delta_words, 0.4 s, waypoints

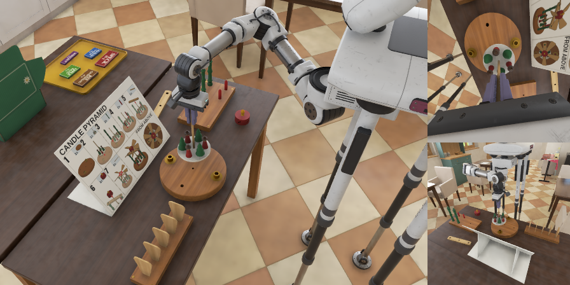R -74 908 942, 1 100 0, -92 1 40, 7. Base. Camera 1146, 0 73 68, 100 0 0

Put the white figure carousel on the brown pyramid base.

R left 4 down 8 near 46 tipaway 0 close 7 B500500500
